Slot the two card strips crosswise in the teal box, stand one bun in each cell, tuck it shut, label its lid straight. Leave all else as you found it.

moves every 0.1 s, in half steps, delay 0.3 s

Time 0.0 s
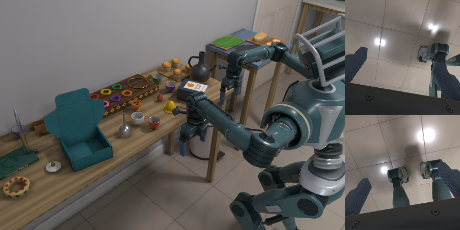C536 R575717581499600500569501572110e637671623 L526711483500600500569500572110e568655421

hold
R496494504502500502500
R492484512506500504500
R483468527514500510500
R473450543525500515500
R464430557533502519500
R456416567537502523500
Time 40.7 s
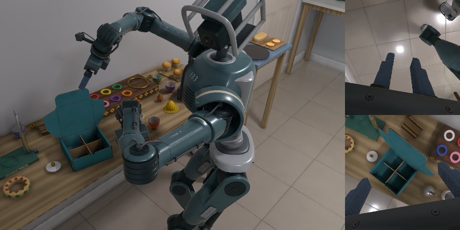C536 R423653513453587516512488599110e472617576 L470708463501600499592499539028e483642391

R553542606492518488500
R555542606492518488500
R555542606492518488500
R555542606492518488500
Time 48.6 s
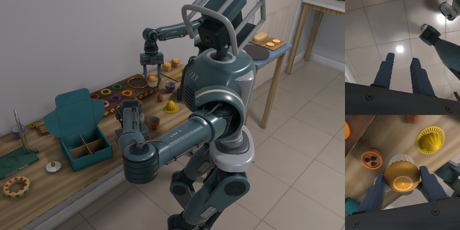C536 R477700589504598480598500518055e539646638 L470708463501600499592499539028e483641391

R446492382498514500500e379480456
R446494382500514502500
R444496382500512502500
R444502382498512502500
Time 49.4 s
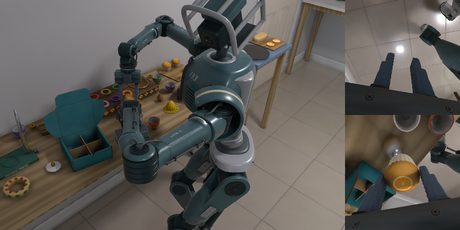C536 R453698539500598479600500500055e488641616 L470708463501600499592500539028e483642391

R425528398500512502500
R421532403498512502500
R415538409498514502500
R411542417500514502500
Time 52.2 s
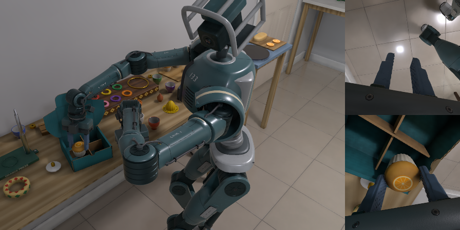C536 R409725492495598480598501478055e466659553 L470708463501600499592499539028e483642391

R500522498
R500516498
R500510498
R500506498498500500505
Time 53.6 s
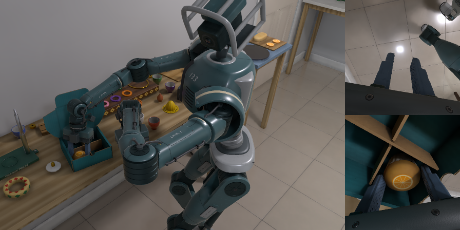C536 R409733491495598479598501478060e467663550 L470708463501600499592499539028e483642391

R511444524502500500500
R527440537504500498500
R546442549504500498500
R566452560506502498500
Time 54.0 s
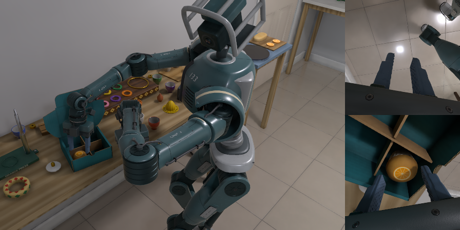C536 R410724494494598479598501478060e466657557 L470708463501600499592499539028e483642391

R580462569508502498510
R589472579510502498500
R589478587510502498500e525462595
R583484595510502496500
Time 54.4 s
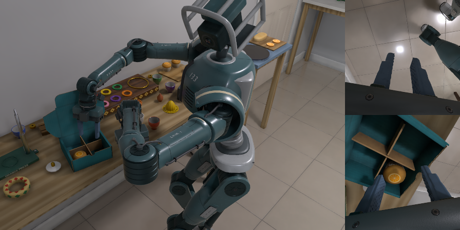C536 R424713506495598483597501477063e467648577 L470708463501600499592499539028e483642391

R575486602510500496500
R570490608510500496500
R564492612510502496500
R558496616510502496500
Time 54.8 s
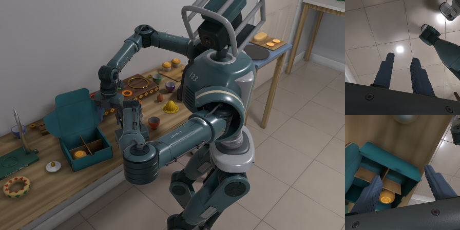C536 R442709525497599490597501476070e474642597 L470708463501600499592499539028e483642391

R552498618510502496500
R550500620512502496500e581492581
R546502621512502496500
R542504621510502498500
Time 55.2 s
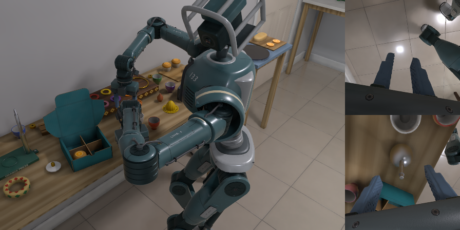C536 R456707548499600496597500475070e489640617 L470708463501600499592499539028e483642391

R542506623510502498500
R542508625510502496500
R538508623510502496500
R536508623512502496500
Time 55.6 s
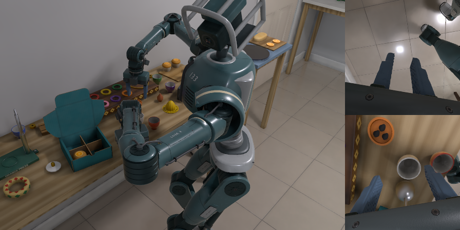C536 R466708574501600503596500473070e510642631 L470708463501600499592499539028e483642391

R538508623512502498500
R536510623510502498500
R536510623510502498500
R536510623510502496500
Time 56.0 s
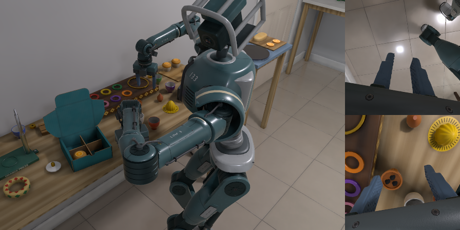C536 R475710600503599510596500472070e533646638 L470708463501600499592499539028e483642391

R536510623510502496500e574516494
R536510623510502498500e566520492
R534510621510502498500
R536512619510502498500
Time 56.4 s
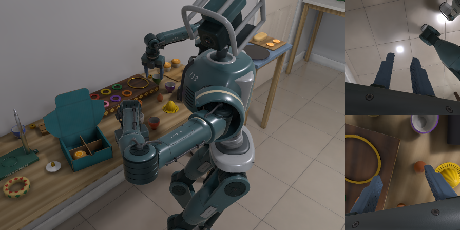C536 R484712626506598516596499470070e552649638 L470708463501600499592499539028e483642391

R536512621510502498500
R536510621510500498500
R536510621512500498500e518502495
R536510621510502498500e514506496
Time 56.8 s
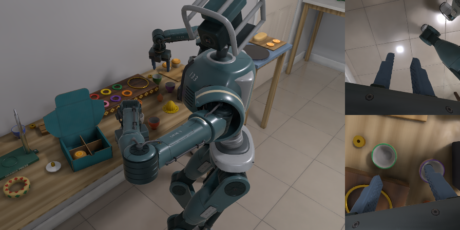C536 R493715652508597523595499469070e562651636 L470708463501600499592499539028e483642391

R536510621510502500500e500506500
R534510621510502500500e492500502
R534510617510502498500e482500505
R529508605510502498500
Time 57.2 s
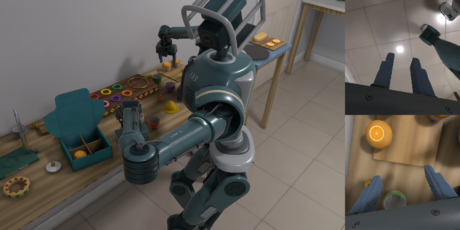C536 R502717678510595529595500468070e565652635 L470708463501600499592499539028e483642391

R525506589508500500500
R518504563506500500500
R509502540
R501500518504500500500
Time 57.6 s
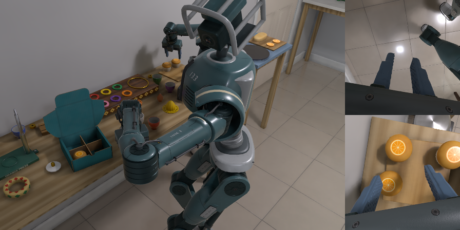C536 R510719700512593535594500467070e561651636 L470708463501600499592499539028e483642391

R500500506
hold
hold
hold
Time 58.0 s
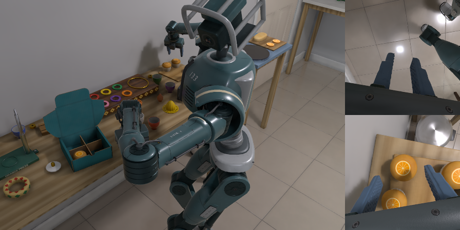C536 R512719705513592537594500467070e559651637 L470708463501600499592499539028e483642391

hold
R498500498
R500500498
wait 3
R500508500
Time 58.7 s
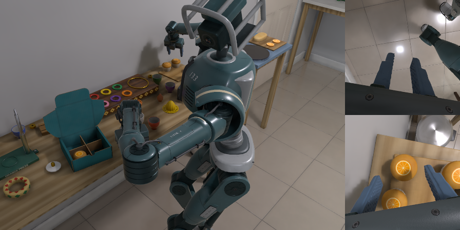C536 R512719705513592537594500467070e559651637 L470708463501600499592499539028e483642391

R500516502
R500528506
R500538506
R502544508
R502546508500500500497
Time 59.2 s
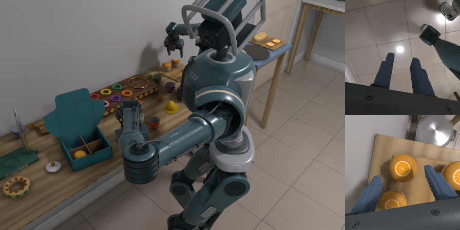C536 R512722706513592537594501467070e558651637 L470708463501600499592499539028e483642391

R500538506
R502528504500500500497
R502516502
R500508502500500500497
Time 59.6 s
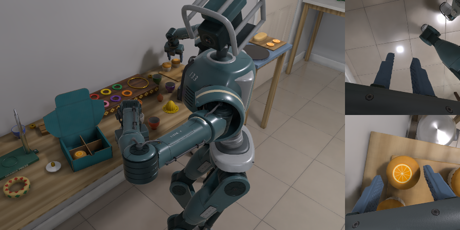C536 R512732707513592537594500467067e553650638 L470708463501600499592499539028e483642391

hold
R500500500500500500497
hold
hold
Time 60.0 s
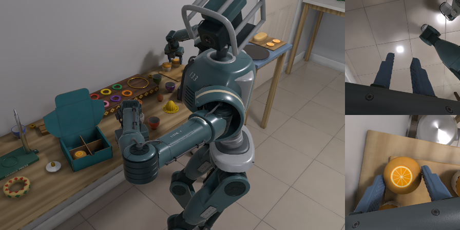C536 R513734708513592537594500467061e551650638 L470708463501600499592499539028e483642391

R500500500500500500497
hold
hold
hold
hold
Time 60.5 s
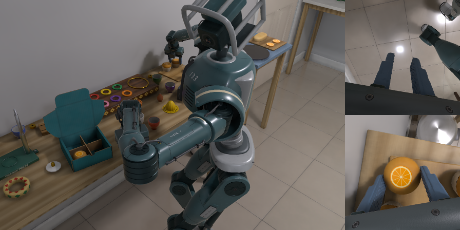C536 R513734708513592537594500467056e551650638 L470708463501600499592499539028e483642391

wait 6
R500496500
R500488500
R500472498
R500456494
R501440478
R505430458500498500500
